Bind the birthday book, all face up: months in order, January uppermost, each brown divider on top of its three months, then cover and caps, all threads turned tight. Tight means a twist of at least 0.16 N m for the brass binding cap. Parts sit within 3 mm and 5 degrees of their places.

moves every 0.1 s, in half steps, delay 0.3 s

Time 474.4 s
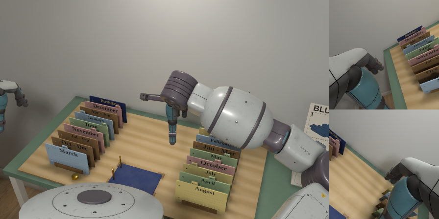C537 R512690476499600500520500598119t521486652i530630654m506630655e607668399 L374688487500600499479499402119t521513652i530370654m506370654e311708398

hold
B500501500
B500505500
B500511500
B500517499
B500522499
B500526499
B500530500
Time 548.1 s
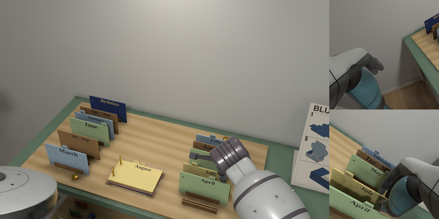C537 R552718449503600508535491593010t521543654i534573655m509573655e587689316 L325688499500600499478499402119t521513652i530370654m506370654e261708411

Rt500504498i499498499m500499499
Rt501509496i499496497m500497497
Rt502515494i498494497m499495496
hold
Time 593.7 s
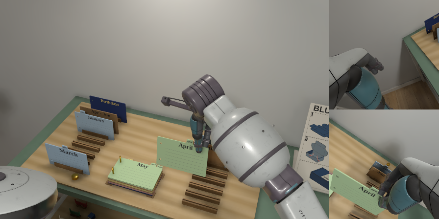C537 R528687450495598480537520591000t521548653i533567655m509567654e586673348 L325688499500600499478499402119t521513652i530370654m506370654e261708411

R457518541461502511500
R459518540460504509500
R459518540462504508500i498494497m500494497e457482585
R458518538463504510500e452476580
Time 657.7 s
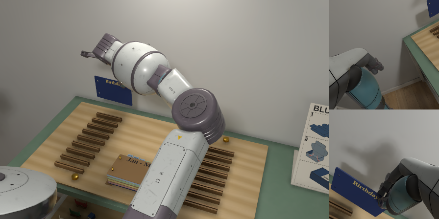C537 R463690544502600507535493593000t522548653i533568654m509566654e524640424 L325688499500600499478500402119t521513652i530370654m506370654e261708410

R528514431459504512500
R529516432458504510500e515508494
R528518431458504510500e515508494
R528516431458504510500e515512495
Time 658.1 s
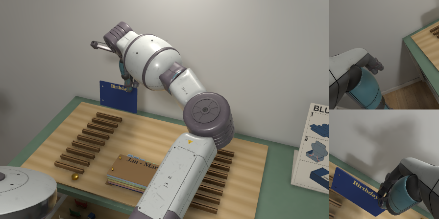C537 R471688529495598482537518591000t522548653i533568654m509566654e530640420 L325688499500600499478500402119t521513652i530370654m506370654e261708410

R530518430458504510500e518518496
R528518431458504510500e518520496
R528520431458504510500e518514492
R528520431458504510500e517508490
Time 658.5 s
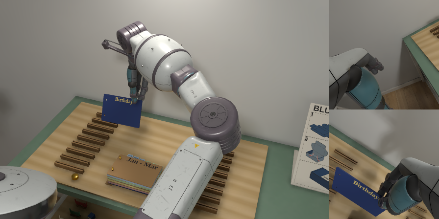C537 R477690513488589455537546581000t522548653i533568654m509566654e535642418 L325688499500600499478499402119t521513652i530370654m506370654e261708410

R528520431458504510500e520516491
R528522431459504512500e524524494
R529528437459504512500
R527534447458502510500
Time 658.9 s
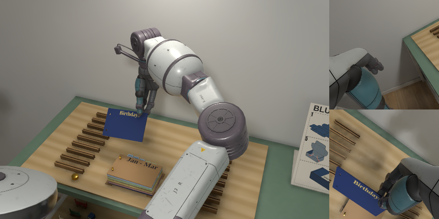C537 R482693497480571433535569563000t522548653i533568654m509565654e539645416 L325688499500600499478499402119t521513652i530370654m506370654e261708410

R525544458458502510500e509538509
R521552469458504510500e494516511
R520556476458504510500t500513496m499494498e476494519
R517556479458504510500e460476522
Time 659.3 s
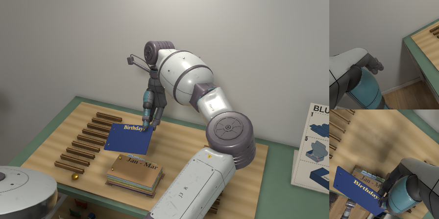C537 R488698483474548416530587540000t522548653i533568654m509565654e544651415 L325688499500600499478500402119t521513652i530370654m506370654e261708410

R518556481463504510500e450470526
R517552484468502508500e445472529
R513548490478502505500e462492523
R508544494488502503500e484512518
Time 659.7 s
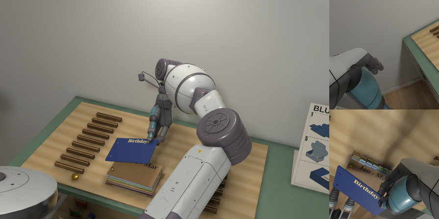C537 R492708477468519407523597511000t522548653i533568654m509565655e540651418 L325688499500600499479499402119t521513652i530370654m506370654e261708410

R505532496e501518508
R502514499e507514501
R500504500
hold
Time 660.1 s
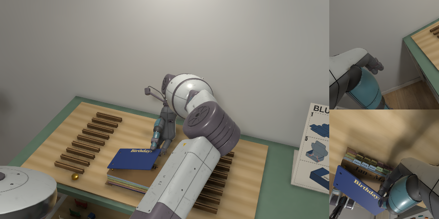C537 R494718475466504406519598497000t522548653i533568654m509565655e533649423 L325688499500600499478499402119t521513652i530370654m506370654e261708410

hold
hold
hold
hold
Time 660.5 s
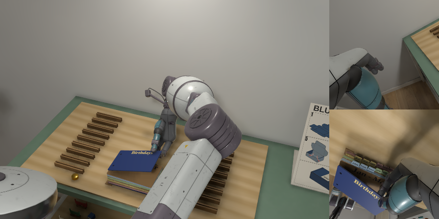C537 R494719475466504406520598497000t522548653i533568654m509565655e534651423 L325688499500600499478499402119t521513652i530370654m506370654e261708410

R499498498
Rt499513496i500494498m499494497
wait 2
R499510498504500509500e521518493
R501520497508500518500e540538487
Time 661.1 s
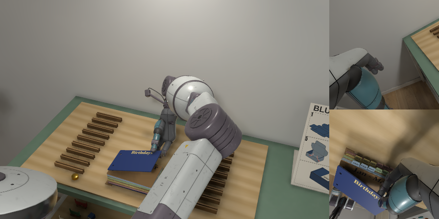C537 R494718475466504406520598497000t521548653i533568654m509565655e534651423 L325688499500600499478499402119t521513652i530370654m506370654e261708410

R503522497506500515500e536538488
R502514499e521530497
R500510500e513522499
R500512500e509520500
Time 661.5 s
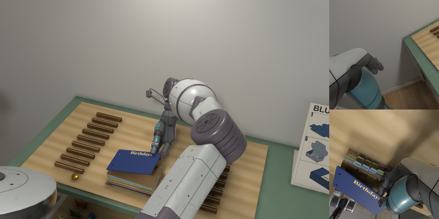C537 R494721475466505406512599501000t521548653i534567654m508565655e538655422 L325688499500600499478499402119t521513652i530370654m506370654e261708410

R500512500e507518501
R500514500e503510501
hold
hold
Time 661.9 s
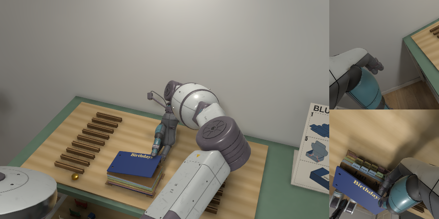C537 R494723475466505406511599502000t521548653i534567654m508565655e541660421 L325688499500600499478499402119t521513652i530370654m506370654e261708410

R500500500
hold
R500500500t499510497i499496499m500495498
R500494500t500503499i500499499m500498499
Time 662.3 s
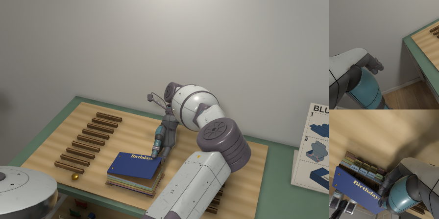C537 R494725475466505406511599501000t521548653i534567654m508565655e542661421 L325688499500600499478499402119t521513652i530370654m506370654e261708410

R500488500t500499500i500501500m500501500
R500486500
R500488500502500499500i500501500m500501500
R501492497513500499500t500499500i500501500m500501500
R499496494526500495500t500497500i500503500m500503500e531480467
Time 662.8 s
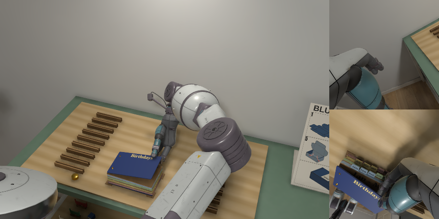C537 R494724475466505406511599502000t522547654i534568654m509566655e542661421 L325688499500600499478499402119t521513652i530370654m506370654e261708410

R498496490536500493500t500493499i500506500m500509499e545482454
R498496490538500492500t500495500e545480449
R499498492540498491500t500497500i500503500m500505499e540472447
R498500495540498491500e538476448
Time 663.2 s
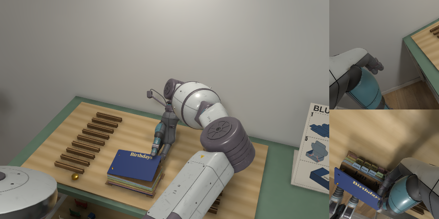C537 R494723474466514407513599511004t521545654i534570654m509568655e545658417 L325688499500600499478499402119t521513652i530370654m506370654e261708410

R499502498541498493500t500501500e543496450
R503502503540498496500
R509500516536492497500
R510494526534488498500t500498500i500502500m500501500
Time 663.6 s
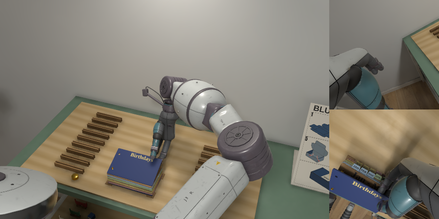C537 R494723473470542415519591538015t521540653i534575654m509576654e553653407 L325688499500600499478499402119t521513652i530370654m506370654e261708410

R507490525528480503500t500495500i499505500m501505500
R503484516522470510500t500491500i500509500m501508500
R501484508516466512500t500492500i500508500m500508500
R501482508516466511500
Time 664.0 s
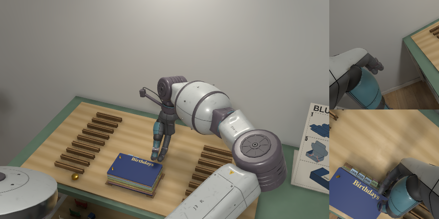C537 R495724477475564428518576562014t521541653i534575654m509576654e559653399 L325688499500600499478500402119t521513652i530370654m506370654e261708410

R501482508517466510500
R501482508518466512500
R501482508516466512500e509504490
R500482509516466511500e506504493
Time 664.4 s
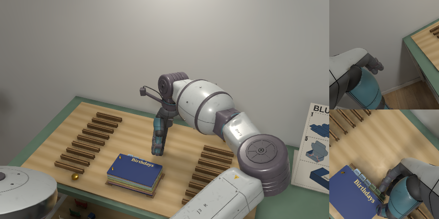C537 R496721480487573433497567574032t521532653i534584654m509584654e562655397 L325688499500600499478499402119t521513652i530370654m506370654e261708410

R494482507516466511500e508508492
R483488501516466511500
R458494495516466511500
R431502487518466512500
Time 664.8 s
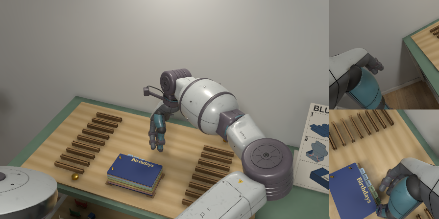C537 R497717482497581441472556578033t521531653i534585654m509585654e564656395 L325688499500600499478499402119t521513652i530370654m506370654e261708410

R410508481516466512500e493508514
R403510478516466511500e490506517
R399508479516466511500e486508524
R401510478516466512500e486510524
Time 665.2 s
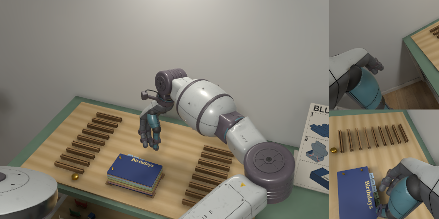C537 R489716481504587452449544574033t521531653i534585654m509585654e565660395 L325688499500600499478499402119t521513652i530370654m506370654e261708410

R401512478516466512500e484512527
R400510477516466512500e481512530
R400510477516466512500e478516534
R403510478516466512500e476516535
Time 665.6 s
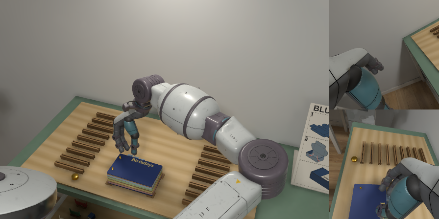C537 R468718478509593464428531563033t521531653i534585654m509585654e562661400 L325688499500600499478499402119t521513652i530370654m506370654e261708410

R403512478516466511500e471516539
R403512479516468511500e470516540
R413518482516468511500e472520536
R426526482514470511500
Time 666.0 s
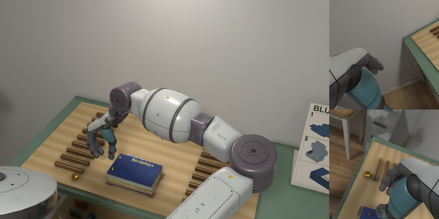C537 R447720473508597479412517545033t521531653i534585654m509585654e557663407 L325688499500600499478499402119t521513652i530370654m506370654e261708411

R444534488513474510500
R459538492510478509500
R472538495510480507500
R477534497507484506500
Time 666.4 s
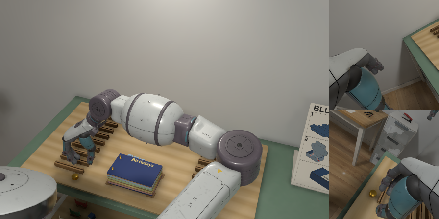C537 R428724470505600492403507525033t521531653i534585654m509585654e550667415 L325688499500600499478499402119t521513652i530370654m506370654e261708411

R486522498504492505500e494514507
R496512500
hold
R502502499500500500500
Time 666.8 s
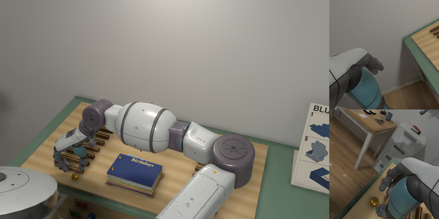C537 R421732469501600499401501510033t521531653i534585654m509585654e548675419 L325688499500600499478499402119t521513652i530370654m506370654e261708411

hold
hold
R502502499
R503506497
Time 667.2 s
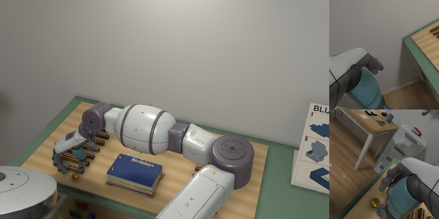C537 R420733469500600500400500509033t521531653i534585654m509585654e548675419 L325688499500600499478499402119t521513652i530370654m506370654e261708410

R504508494
R506510493
R506510493
R504510494
R502508495
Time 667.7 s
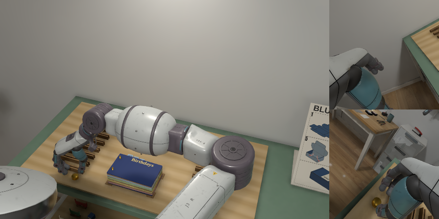C537 R421734468500600500400500509033t521531653i534585654m509585654e548676419 L325688499500600499478499402119t521513652i530370654m506370654e261708410

R501510497
R500512500
R501512502
R501510502
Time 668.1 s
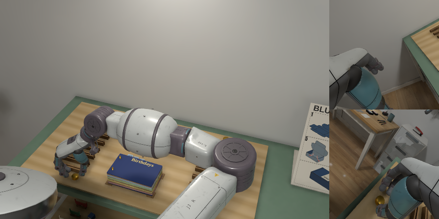C537 R422736467500600500400500509033t521531653i534585654m509585654e550677418 L325688499500600499478499402119t521513652i530370654m506370654e261708410

R500510500
R500512500
R500512500
R500512500
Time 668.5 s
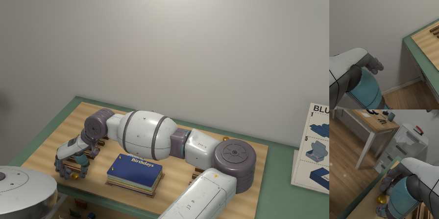C537 R422739467500600500400500509033t521531653i534585654m509585654e550678418 L325688499500600499478499402119t521513652i530370654m506370654e261708410

R500500500
hold
hold
hold
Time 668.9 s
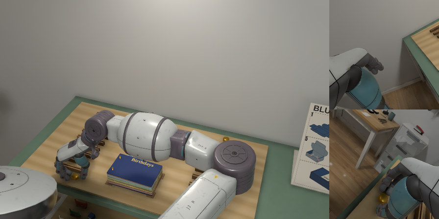C537 R422740467500600500400500509033t521531653i534585654m509585654e550679418 L325688499500600499478500402119t521513652i530370654m506370654e261708410

hold
hold
Rt500504500i500499500m500499500
R502500499t500507500i500496500m500495500
hold
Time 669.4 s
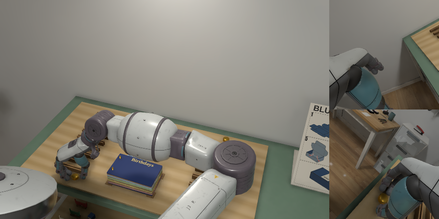C537 R422740467500600500400500509033t521531653i534585654m509585654e550679418 L325688499500600499478499402119t521513652i530370654m506370654e261708410

Rt500506500i500496500m500495500
Rt500505500i500496500m500495500
Rt500505500i500496500m500495500
Rt500506499i500496500m500495500
Rt500501499i500496500m500501500
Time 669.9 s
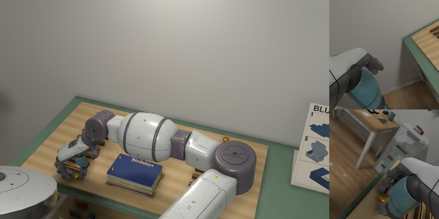C537 R422740467500600500400500509023t521537654i534581654m509580654e550679418 L325688499500600499478499402119t521513652i530370654m506370654e261708410

Ri500498500
Rt501511497i499497499m500495498
Rt502520494i498493497m500490496
Rt502517496i499494498m500492497
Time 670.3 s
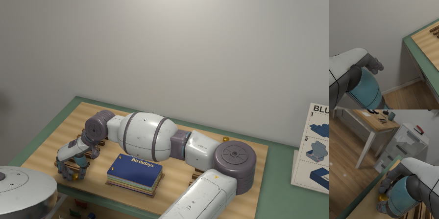C537 R422740467500600500400500509017t521539654i534577655m509577655e550679418 L325688499500600499478499402119t521513652i530370654m506370654e261708410

Rt502517495i499493497m500492497
Rt502517495i499492498
Rm499491497
Ri498492498
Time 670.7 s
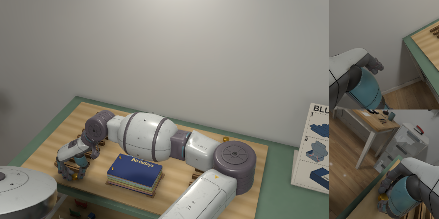C537 R422740467500600500400500509015t521541653i534576654m509577654e550679418 L325688499500600499478499402119t521513652i530370654m506370654e261708410

hold
R500496500
R500474500
R503444501
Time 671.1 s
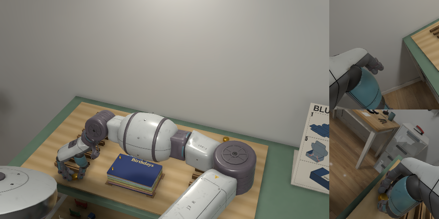C537 R422740467500600500400500509014t521542653i534576654m508576654e550679418 L325688499500600499478499402119t521513652i530370654m506370654e261708410

R513418501500504500500e505458487
R526408499500508500500t502518494i498491497e515450476
R548414500500514500500t502521494i498490497m500490496e531454458
R570432500500520500500t503523492i498489496m500489495
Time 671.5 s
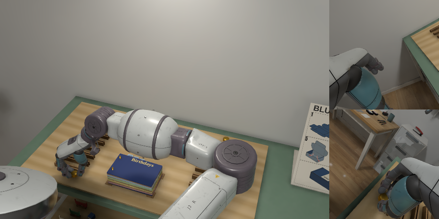C537 R422735467500600500400500509014t521542653i534576654m508576654e550677418 L325688499500600499478499402119t521513652i530370654m506370654e261708410

R590458501500526500500t503524492i498488496
R604486502500528500500e562500422
R601502501498528501500e559504421
R590504501500526500500e546506431
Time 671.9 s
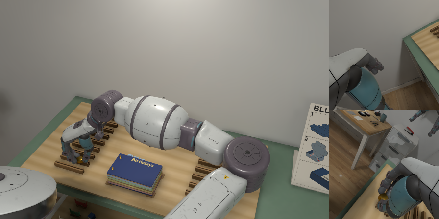C537 R432717467500600500402500519014t521542653i534576654m508576654e556668409 L325688499500600499478500402119t521513652i530370654m506370654e261708410

R562516501499518498500t503521493i498489497m500490496e530506454
R535530500499510498500t502516495i499492497m500492497
R514526502t502517494i498491497
R505516502
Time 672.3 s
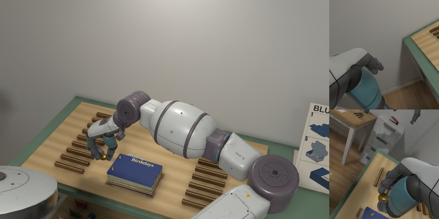C537 R453716467499600500408499538013t521542653i534576654m509576654e569669393 L325688499500600500478500402119t521513652i530370654m506370654e261708410

R500506500i498491497
Rm500491496
R498502501
Rt502516495i499492497m500492496
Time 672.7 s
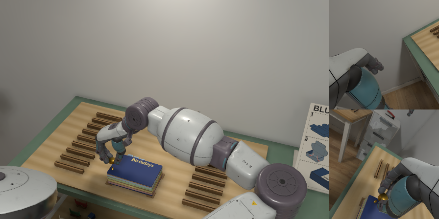C537 R457720468500600500409500542014t521542653i534576654m509576655e571671389 L325688499500600499478499402119t521513652i530370654m506370654e261708410

hold
hold
R501500497
R500502496
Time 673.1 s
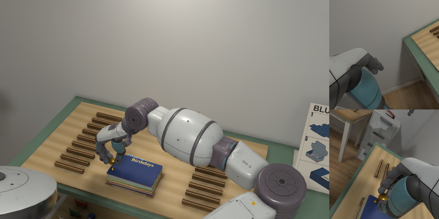C537 R457721468500600500409500542014t521541653i534576654m509576654e571672390 L325688499500600499478499402119t521513652i530370654m506370654e261708410

R501504493
R500506491
R500508489
R500508489
